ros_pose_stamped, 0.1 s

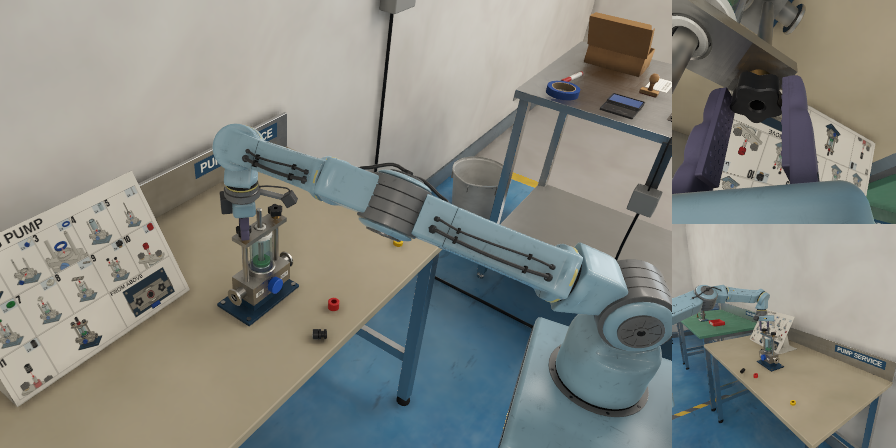R 763 28 1011, -1 0 -100, -62 79 1, 33. Base. Camera 220 840 1752, 32 -74 -59, -90 -42 5
pose: {position: {x: 0.7627, y: 0.0283, z: 1.0107}, orientation: {x: 0.327, y: -0.945, z: -0.004, w: 0.006}}
gripper: {position: 0.0327}
base: {forward: 0.0000, left: 0.0000, turn_left: 0.000}

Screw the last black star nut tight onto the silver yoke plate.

pose: {position: {x: 0.7608, y: 0.0272, z: 1.0107}, orientation: {x: 0.404, y: -0.915, z: -0.003, w: 0.006}}
gripper: {position: 0.0462}
